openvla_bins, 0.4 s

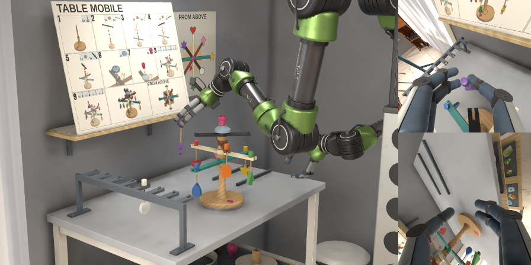R 321 120 1879, -57 61 55, 39 79 -47, 37, tips 0 -28 145, 12 27 147, -12 26 147. L -57 -38 1772, -75 66 -5, 1 9 100, 12, tips 0 13 145, 12 -20 147, -12 -12 145. Base. Camera 1405, 0 -98 -22

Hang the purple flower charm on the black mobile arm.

128 128 128 128 128 128 75 128 128 128 128 128 128 128 128 128 140 127 130 127 123 126 0 128 128 128 128 128 128 128 128 128 128 128 128
